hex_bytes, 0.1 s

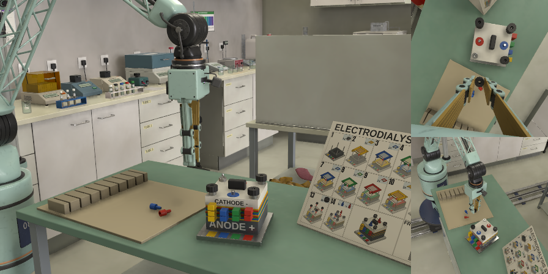R -49 361 1286, -1 100 0, -27 0 -96, 28. Base. Camera 1397, -1 23 97, 100 3 0

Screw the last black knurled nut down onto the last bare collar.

8BD7D17F68047FE712DF6800800800
